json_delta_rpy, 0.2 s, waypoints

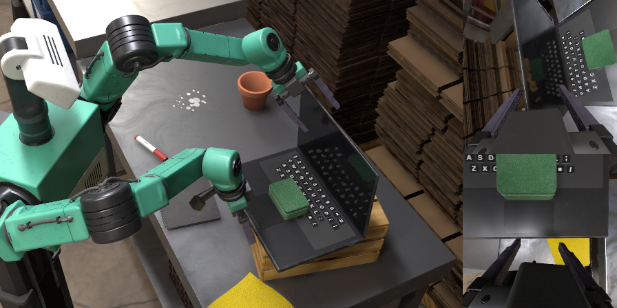R 456 138 176, 20 15 -97, 60 -80 0, 80. L 556 373 353, 64 8 -76, -64 -49 -59, 80. Camera 686 -724 1328, -21 67 -72, 95 32 3

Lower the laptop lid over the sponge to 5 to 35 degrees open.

{"right": {"position": {"x": 14.5, "y": 20.3, "z": -0.2}, "rotation": {"roll": 0.1, "pitch": -0.2, "yaw": -0.2}}, "left": {"position": {"x": 20.0, "y": 14.3, "z": -1.7}, "rotation": {"roll": 0.6, "pitch": -1.2, "yaw": 0.0}}}
